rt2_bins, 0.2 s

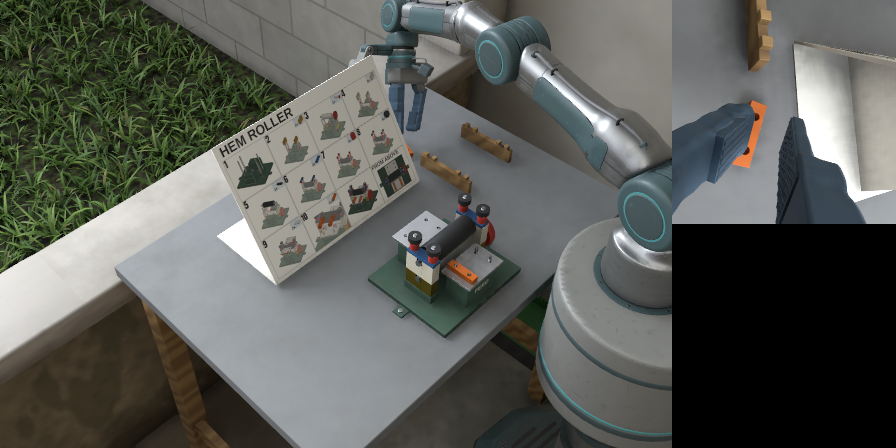R 681 -15 63, -44 39 -81, 23 92 32, 23. Base. Camera -347 937 1189, 56 -42 -72, -62 -78 -3

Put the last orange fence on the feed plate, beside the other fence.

0 128 127 116 128 128 128 189 128 128 128
